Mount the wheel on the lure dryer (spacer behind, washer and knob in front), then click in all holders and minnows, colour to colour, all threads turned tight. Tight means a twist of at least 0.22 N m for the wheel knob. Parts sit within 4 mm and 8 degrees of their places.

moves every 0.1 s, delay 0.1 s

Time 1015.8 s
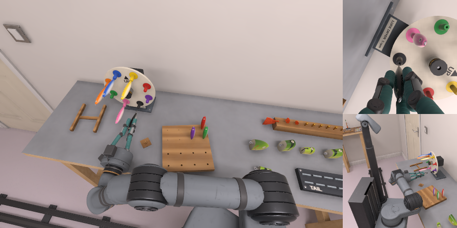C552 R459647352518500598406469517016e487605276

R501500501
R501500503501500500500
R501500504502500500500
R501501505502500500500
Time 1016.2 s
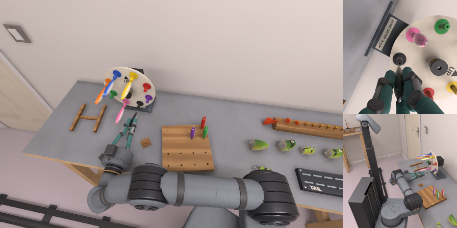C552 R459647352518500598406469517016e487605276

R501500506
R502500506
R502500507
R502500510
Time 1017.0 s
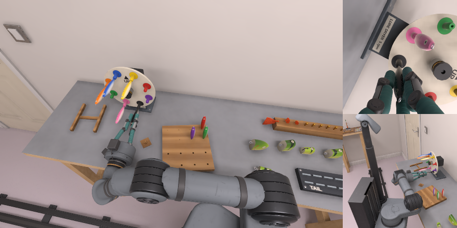C552 R460647358518498598406469516016e488606280

hold
R502501507
R504501512
R506501517
R507501520
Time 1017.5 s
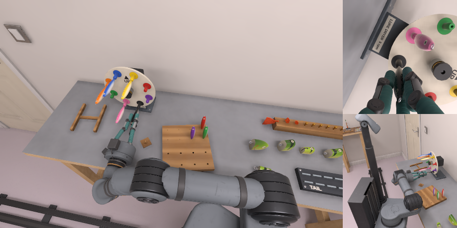C552 R460647359518498598406469516016e488606281

R507501521
R507501519
R506501514
R504501507
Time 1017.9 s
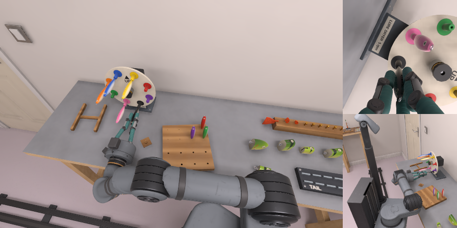C552 R460647360517498598406469516016e488606282

R503501502
R501500498
R501500497
hold
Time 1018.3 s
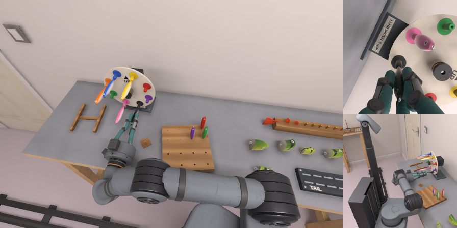C552 R460647358517498598406469516016e488606280

hold
R500500497500501500513
hold
hold
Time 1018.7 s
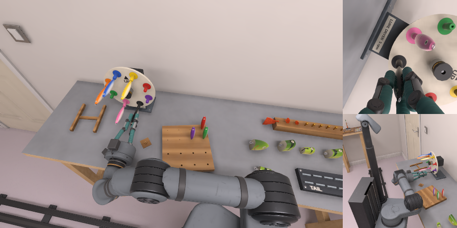C552 R460647358518498598406469516017e488606280

hold
hold
R499500494
R497500485
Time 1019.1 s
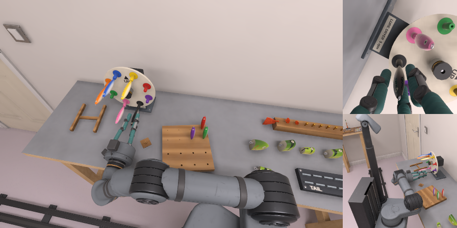C552 R460647358518498598406469517029e487606280

R495500472
R495500464499500500500
R499495463494500501500
R508489468488501502500
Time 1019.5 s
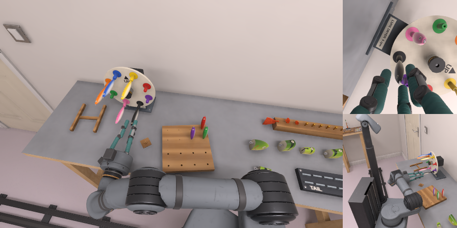C552 R458647347518499598406469516029e486605273

R521481481482501503500
R531476494477501504500
R538474503475501505500
R540475507474501505500
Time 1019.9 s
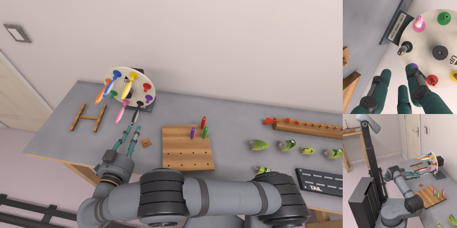C552 R466640338517524596408470524029e499585268

R541478508474501505500
R542480509474501504500
R544483509474501504500
R545486508474501504500
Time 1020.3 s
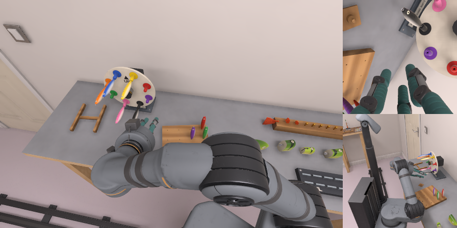C552 R483630341514559579410475535029e525561273

R547489505474501505500
R547491503474501505500
R548495502475500504500
R548499500475500504500
